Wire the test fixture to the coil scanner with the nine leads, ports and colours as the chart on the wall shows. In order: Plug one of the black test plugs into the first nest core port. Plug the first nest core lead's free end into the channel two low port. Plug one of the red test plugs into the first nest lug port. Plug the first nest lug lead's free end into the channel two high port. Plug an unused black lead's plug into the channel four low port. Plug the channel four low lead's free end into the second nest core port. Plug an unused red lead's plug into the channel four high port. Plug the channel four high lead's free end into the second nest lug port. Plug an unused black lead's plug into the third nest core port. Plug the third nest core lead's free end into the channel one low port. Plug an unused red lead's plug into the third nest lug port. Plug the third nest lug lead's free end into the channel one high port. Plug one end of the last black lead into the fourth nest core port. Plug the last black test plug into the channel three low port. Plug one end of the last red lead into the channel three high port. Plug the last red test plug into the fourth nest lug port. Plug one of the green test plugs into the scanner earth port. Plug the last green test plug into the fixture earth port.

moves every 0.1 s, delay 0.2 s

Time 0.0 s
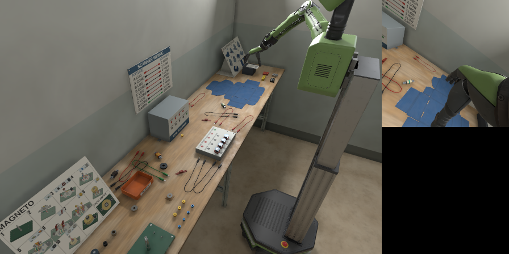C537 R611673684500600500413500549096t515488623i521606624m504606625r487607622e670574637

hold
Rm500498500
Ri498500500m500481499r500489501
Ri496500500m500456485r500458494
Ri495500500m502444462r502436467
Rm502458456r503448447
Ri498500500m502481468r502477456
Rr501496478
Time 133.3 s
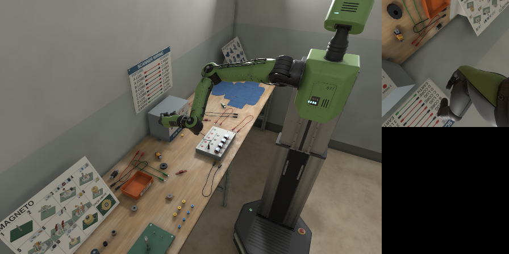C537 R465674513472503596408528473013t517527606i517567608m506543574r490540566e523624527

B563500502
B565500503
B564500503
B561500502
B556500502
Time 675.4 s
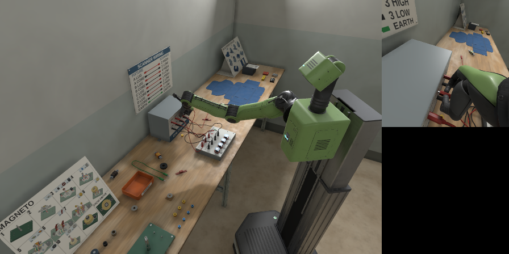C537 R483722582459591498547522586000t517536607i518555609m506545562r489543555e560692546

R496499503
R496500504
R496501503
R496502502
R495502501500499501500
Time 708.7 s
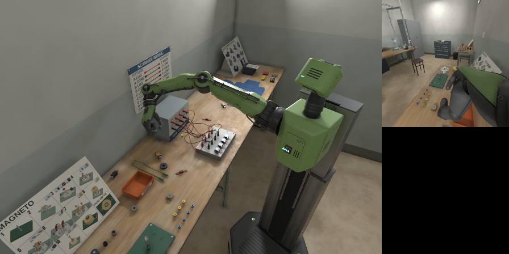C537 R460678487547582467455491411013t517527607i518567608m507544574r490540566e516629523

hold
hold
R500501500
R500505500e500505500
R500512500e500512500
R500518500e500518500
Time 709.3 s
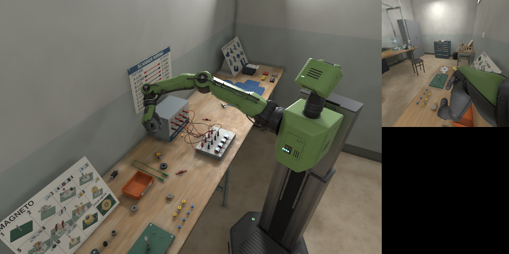C537 R460679487547582467454491412013t517527607i518567608m507544574r490540566e516630523

R500522500e500521500
R500525500e500523501
R500525499e500523500
R500523499e500522500
R500521500e500522500
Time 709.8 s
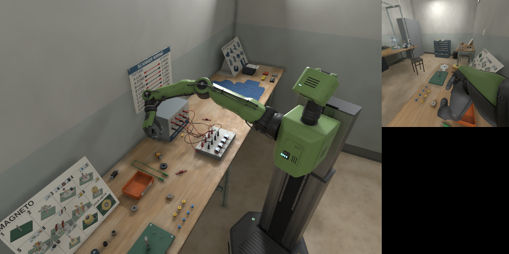C537 R460690487547582467454491412013t517527607i518567608m507544574r490540566e516642523

R500522500e500522500
R500521500e500522500
R500522500e500522500
R500522500e500522500
R500522500e500522500
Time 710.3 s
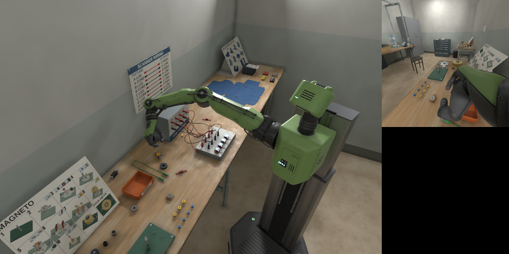C537 R460703487547582467454491412013t517527607i518567608m507544574r490540566e516654523

R500522500e500522500
R500521499e500522500
R500518499e500520499
R500512500e500516499
R500505500
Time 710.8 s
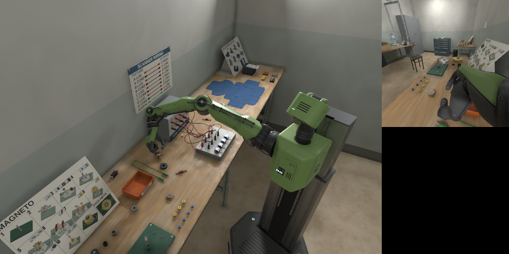C537 R460715486547582467454491412013t517527607i518567608m507544574r490540566e516666523

hold
hold
hold
hold
R497512501503501501500
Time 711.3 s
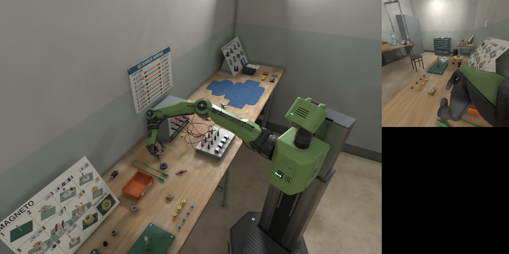C537 R460717486547582467454491411013t517527607i518567608m507544574r490540566e516668523

R493525503505503503500
R490536505507504505500
R490542506509504505500
R492541505508504505500
R495536504506504505500
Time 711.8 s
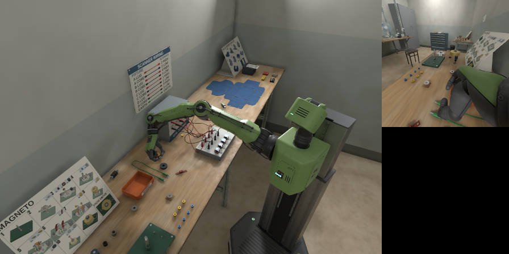C537 R456731489541587474450497413013t517527607i518567608m507544574r490540566e515671522

R498529504504503504500
R499522503503502503500
R499512501
R499503500501500501500
hold
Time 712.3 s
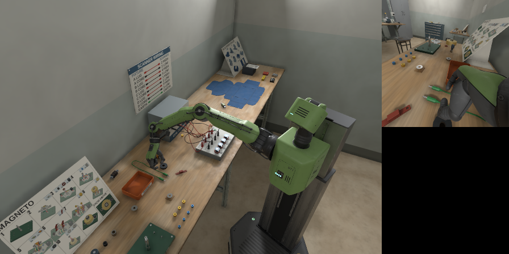C537 R455746491534591478446500416013t517527607i518567608m507544574r490540566e515674523

hold
R508507496499499498500
R515515492498498497500
R516519491498498497500
R515519493499499498500
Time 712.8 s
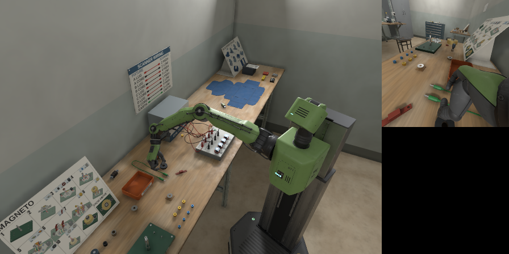C537 R458749489536590478448500415013t517527607i518567608m507544574r490540566e515675523

R511516497
R507512500
R503506501
R501502501
hold
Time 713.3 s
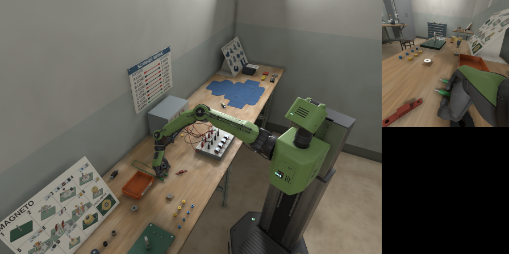C537 R463756488538590477449500414013t517527607i518567608m507544574r490540566e516677525

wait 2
R501502500
R501503501
R501504501500500501500
R500505501501500501500
R500505500501500501500
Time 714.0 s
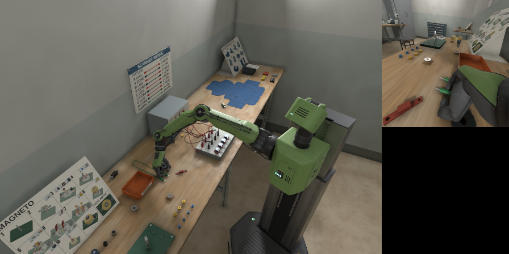C537 R463757488538590477448500414013t517527607i518567608m507544574r490540566e516678526

R500500500500500500500i499500500
hold
hold
hold
hold
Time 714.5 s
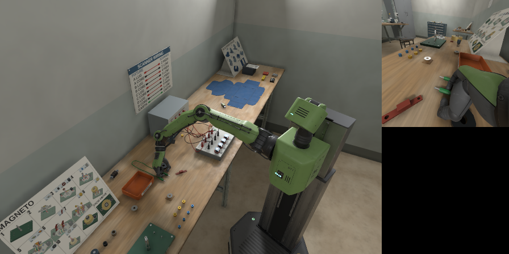C537 R463758488537590478448500414013t518527606i517567608m507544574r490540566e516678526

hold
Rt500505500i501495500
hold
Ri501495500
Ri501495500
Ri500495500
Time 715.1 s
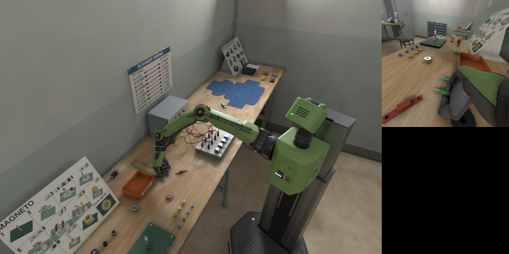C537 R463758488537590478448500414007t518531606i518562608m507544574r490540566e516678526

Rt499502500i500495500
Rt499503500i500495500
Rt500504500i501495500
Rt501503498i501497498
Rt501510494i502491493m500500497r500501498
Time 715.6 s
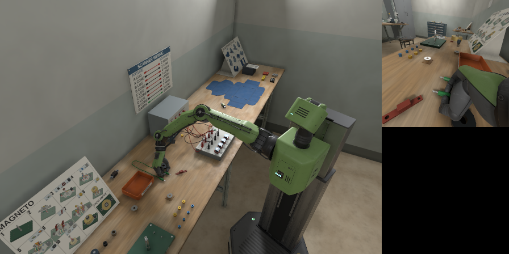C537 R463758488537590478448500414002t517533607i518556609m507544574r490540566e516678526

Rt502516490i503486489r500500497
Rt501511495i502490494m500500497
Rt500506497i501493496m500500497r500500497
Rm500500497r500500497
Rm500500497
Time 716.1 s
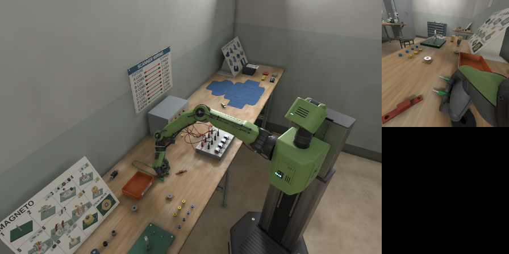C537 R463758488537590478448500414000t518535606i520556607m507544570r490540563e516678526

Rm500500497r500500497
R500496499500498500500
R499483500498493501500m500500497r500501497
R498472501496489503500
R498473501496485508500m500500497r500501498
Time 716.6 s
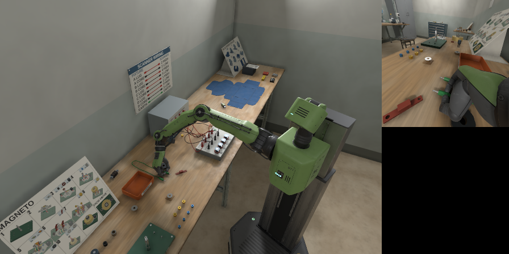C537 R463755488538590478452499412000t518535606i519556607m507544566r490541558e516677525

R498481501496482513500t501507496m500501498r500501499
R498487501497482515500r500501499
R497489501497482515500r500501499
R497490501497483515500t501506497r500501499
R497490501497483515500
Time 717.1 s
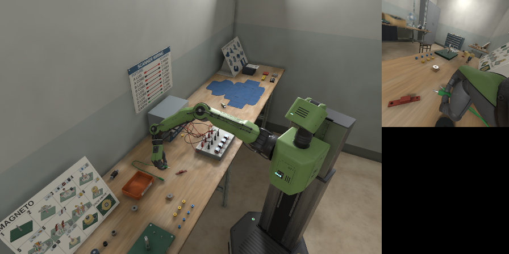C537 R461745489523596482484485402001t518535606i519556607m507545563r490542556e515674523

R497489501496483515500
R496489500496483516500
R495489500496483516500
R495488500496483516500
R495488501496484516500
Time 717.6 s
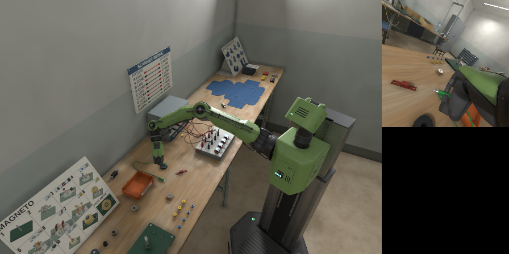C537 R457739489500598478522479405001t518535606i519556607m507545563r490543556e515672523

R495488501496484516500
R495487500495484516500
R495486500495484517500
R495487500495484516500
R495486500495484516500e500496500
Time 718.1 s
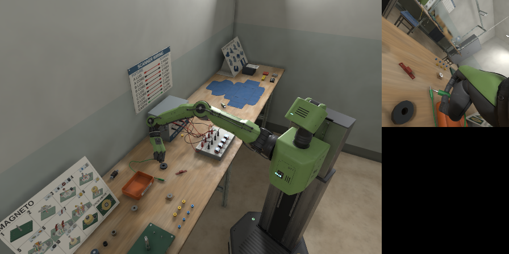C537 R453732489478592466555483418001t518535606i519556607m507545563r490543556e515670522

R495485500495485517500e500492500
R495484499495485518500
R495485500495486518500
R493483500495486518500
R494482500495486518500
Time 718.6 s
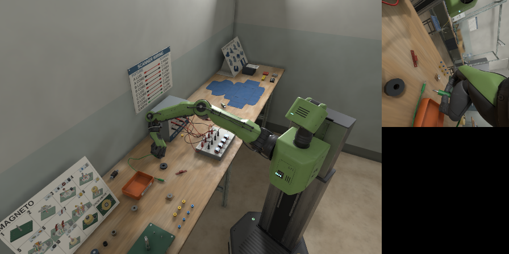C537 R450723488462577449579499439001t518535606i519556607m507545563r490543556e515668522

R495482500495486518500
R495482500495487519500
R495481500495487519500
R496481500495487519500
R497480500495487519500
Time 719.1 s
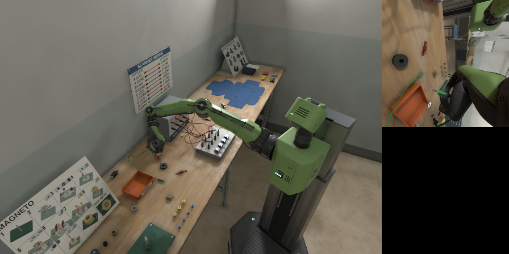C537 R446713488454556431589524460001t518535606i519556607m507545563r490543556e516666522

R497479500495487519500
R498478500495488519500
R498477500495488519500
R499477501495488519500
R500476501495488520500
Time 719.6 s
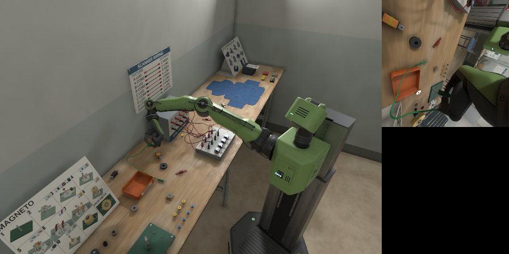C537 R445700487457532416582552477001t518535606i519556607m507545563r490543556e517664522

R501475501495488520500
R502473500495488520500
R502471499495489520500
R502468499496490520500
R502465500496490521500
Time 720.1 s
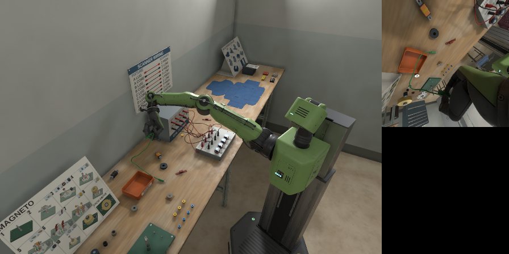C537 R446685487469509405561578487001t518535606i519556607m507545563r490543556e518661523

R503461499496491522500
R503457498496493522500
R503451497497495522500
R502445497498497523500
R501439497498500523500
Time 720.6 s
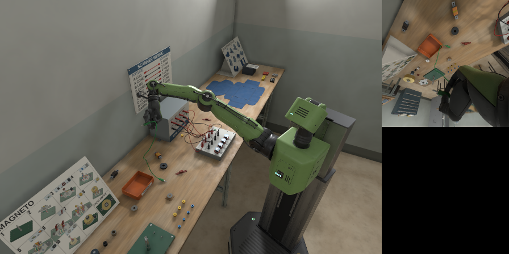C537 R448662487484493402527596488001t518535606i519556607m507545563r490543556e521654522

R501435497498503523500
R500433499498507522500
R499433501497509521500
R499434502496511520500t500507496
R498435503496513519500
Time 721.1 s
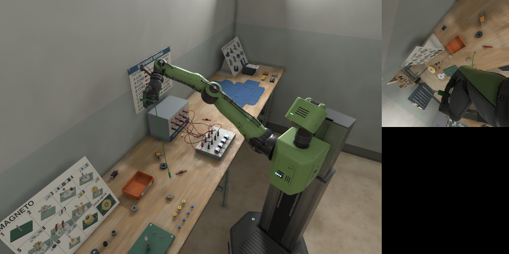C537 R448626486481482403483597485001t518535606i519556607m507545563r490543556e527640520

R497437505496514519500t500509495i502491495
R497440506496514519500t501511494i503489494
R497442507495515518500t501513492i503487492
R497445510495515518500t501515492i503486491
R495451514494516517500t502516490i504484489
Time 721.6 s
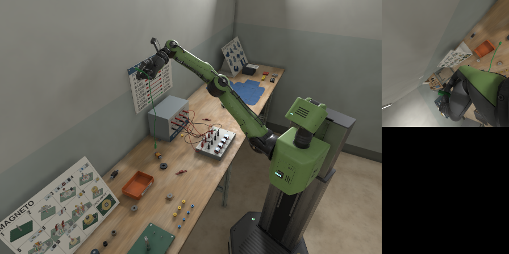C537 R446592489467466412447584487000t518535606i519556607m507545563r490543556e535630517

R491457519493517516500
R484469527492517514500t502518490i504482489
R479481534491518512500
R477492537490517509500
R479499536491515507500
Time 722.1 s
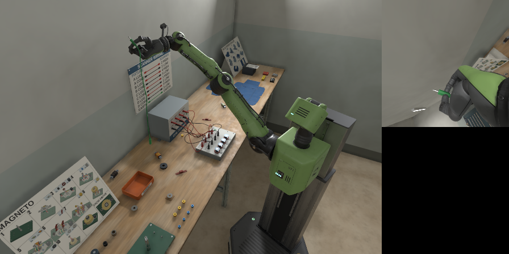C537 R439571502454444431423564499000t518535606i519555608m507545563r490543556e536628515

R483502529493511504500
R489502520495508503500
R495501510t502516490i504484489
Rt501512494i503488493m500500499
Rt501508496i502492495r500501499
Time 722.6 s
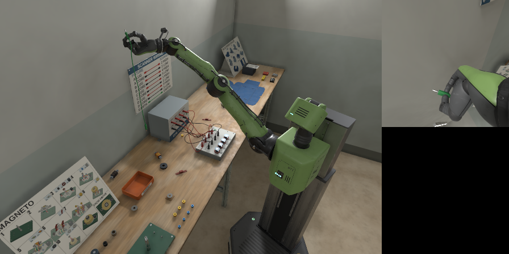C537 R431571516448433447419558507000t518535606i519555608m507545563r490543556e533632517

hold
hold
Rr500500501
hold
hold
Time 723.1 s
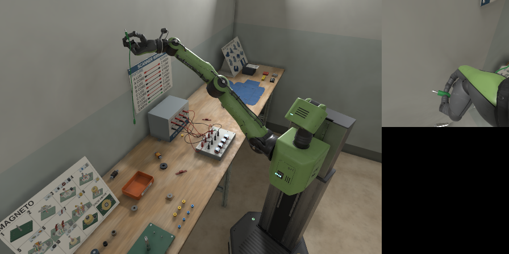C537 R431571516448433447419558507001t518534606i520555608m507545562r490544555e533632516

hold
hold
hold
hold
hold
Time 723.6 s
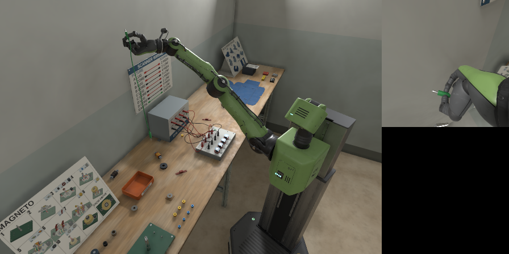C537 R431571516448433447419558507001t518534606i520555608m507545562r490544556e533632516

hold
hold
hold
hold
B500500499
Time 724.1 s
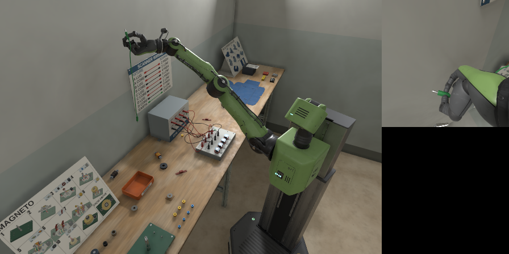C537 R431571516448433447419558507001t518534606i520555608m507545562r490544556e533632516

B500500493
B500500483
B500500472
R501499503 B500500461
B500500451
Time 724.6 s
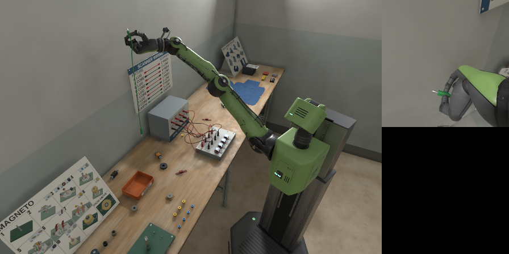C537 R434571525445433449419558510001t518534606i520555608m507545562r490544556e536632521

B500500442
R501500501 B500500436
B500500430
B500500426
R502499500 B500500423
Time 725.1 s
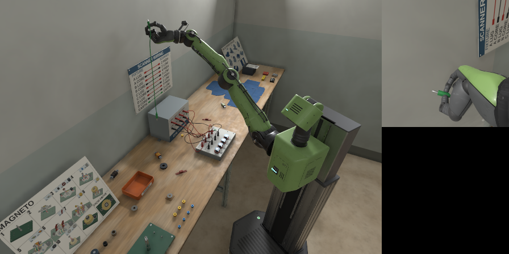C537 R453571567435433463424558528001t518534606i520555608m507545562r490544556e552631541

B500500422
R501499500500501500500 B500500423
B500500425
B500500430
B500500435
